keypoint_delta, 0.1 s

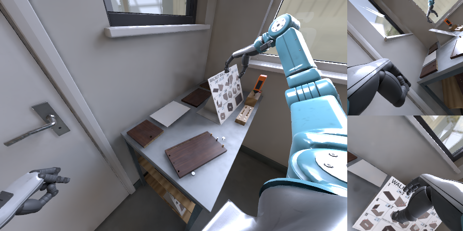R 309 207 602, -5 100 5, -59 -7 80, 62, tips 15 9 125, 21 86 125, 4 85 126. L -319 363 140, 10 82 56, -14 57 -81, 0, tips 21 -44 80, 17 -48 125, 6 -43 74. Base. Head -35 39. Camera 1301, 0 63 77, 100 0 0

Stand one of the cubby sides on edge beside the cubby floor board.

R502500499496500505502500497t500500500m500500500 L501499499501500501501500501t501499501i500500500m500500500 B521519494
